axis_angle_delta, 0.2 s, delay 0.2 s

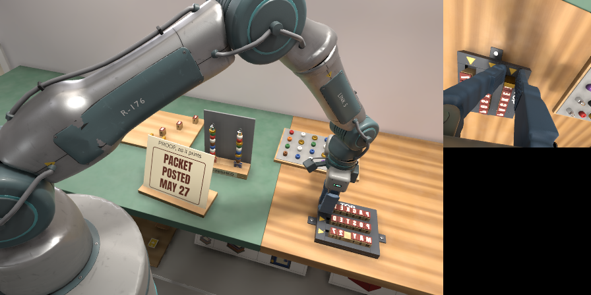R 303 -579 38, 3 0 -100, 96 -29 3, 22. Base. Camera -249 -298 686, 76 0 -65, 2 -100 2

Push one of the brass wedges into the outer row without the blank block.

position: 0.0 -0.1 1.8
base: 0.0 0.0 0.0
